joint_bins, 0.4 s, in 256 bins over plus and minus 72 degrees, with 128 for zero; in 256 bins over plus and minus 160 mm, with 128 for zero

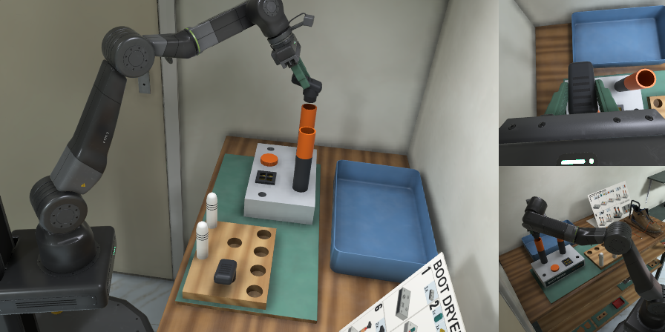R joints -27 38 36 -22 81 41, 722 178 1143, 54 -14 -83, -26 -97 0, 41. Torso joints 300. Base. Camera 394 -1035 1673, 13 82 -55, 99 -12 5

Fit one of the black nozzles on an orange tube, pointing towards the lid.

129 127 133 129 124 128 74 128 128 128 128
